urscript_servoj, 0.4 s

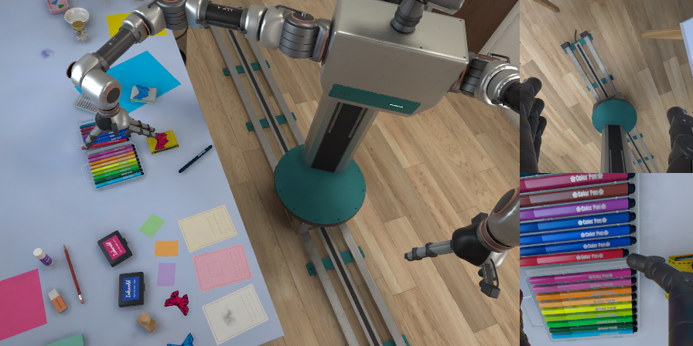R joints 107 100 -114 77 -91 82 34, 352 -729 47, 0 0 -100, -54 84 0, 126, tips 0 -94 133, 23 30 148, 0 103 128, -23 104 128. L joints 123 12 -122 45 -51 98 -63, 661 129 368, 0 0 -100, 0 -100 0, 126, tips 0 76 145, 23 -74 147, 0 -74 147, -23 -74 147. Torso joints 570. Base. Camera 1004 -279 1115, -52 0 -86, -19 98 11
servoj([1.8685, 1.7485, -1.9906, 1.3379, -1.5923, 1.4368, 0.5969]) # right
rq_move(0) # right
set_thumb([0.000, -0.094, 0.133]) # right
set_index([0.023, 0.030, 0.148]) # right
set_middle([0.000, 0.103, 0.128]) # right
set_ring([-0.023, 0.104, 0.128]) # right
servoj([2.1494, 0.2058, -2.1228, 0.7855, -0.8921, 1.7067, -1.1052]) # left
rq_move(0) # left
set_thumb([0.000, 0.076, 0.145]) # left
set_index([0.023, -0.074, 0.147]) # left
set_middle([0.000, -0.074, 0.147]) # left
set_ring([-0.023, -0.074, 0.147]) # left
set_torso([0.570])
set_base([0.000, 0.000, 0.0000])

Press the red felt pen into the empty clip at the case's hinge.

servoj([1.9370, 1.7569, -2.0214, 1.3282, -1.6057, 1.4653, 0.6702]) # right
rq_move(10) # right
set_thumb([0.000, -0.065, 0.145]) # right
set_index([0.023, 0.103, 0.129]) # right
set_middle([0.000, 0.065, 0.147]) # right
set_ring([-0.023, 0.102, 0.130]) # right
set_base([0.000, 0.000, 0.0002])
